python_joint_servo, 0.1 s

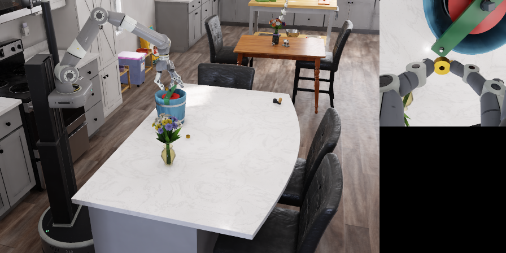R joints -34 33 -27 92 -8 67 -44, 638 123 294, 5 -9 -99, 86 52 0, 21, tips 0 -24 175, 30 108 170, 0 20 177, -30 95 176. Torso joints 955. Base. Camera 918 -2247 1234, -5 89 -46, 100 5 -1
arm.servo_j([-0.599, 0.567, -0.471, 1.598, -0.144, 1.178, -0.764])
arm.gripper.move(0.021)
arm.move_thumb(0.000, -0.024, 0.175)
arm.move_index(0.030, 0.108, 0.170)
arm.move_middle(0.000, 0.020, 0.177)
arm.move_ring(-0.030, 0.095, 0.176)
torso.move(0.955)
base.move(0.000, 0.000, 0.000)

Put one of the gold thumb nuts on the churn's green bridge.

arm.servo_j([-0.598, 0.565, -0.470, 1.610, -0.136, 1.157, -0.760])
arm.gripper.move(0.006)
arm.move_thumb(0.000, -0.014, 0.171)
arm.move_index(0.030, 0.109, 0.170)
arm.move_middle(0.000, 0.005, 0.172)
arm.move_ring(-0.030, 0.096, 0.176)
base.move(0.000, 0.000, -0.001)
